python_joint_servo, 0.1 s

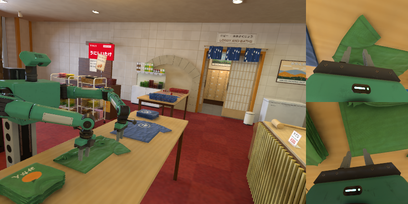R joints 98 19 -110 65 -72 83 -141, 714 -130 75, -11 -1 -99, -6 100 0, 38. L joints 94 23 -102 61 101 -86 43, 737 173 79, -8 -1 -100, 9 -100 0, 38. Torso joints 546. Base. Camera 1372 -767 593, -39 90 -20, 91 41 10
right.servo_j([1.716, 0.329, -1.912, 1.127, -1.253, 1.449, -2.465])
right.gripper.move(0.038)
left.servo_j([1.648, 0.393, -1.775, 1.073, 1.767, -1.506, 0.750])
left.gripper.move(0.038)
torso.move(0.546)
base.move(0.000, 0.000, 0.000)

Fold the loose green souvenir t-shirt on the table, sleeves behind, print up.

right.servo_j([1.710, 0.344, -1.921, 1.153, -1.333, 1.338, -2.442])
left.servo_j([1.638, 0.407, -1.782, 1.100, 1.689, -1.410, 0.754])
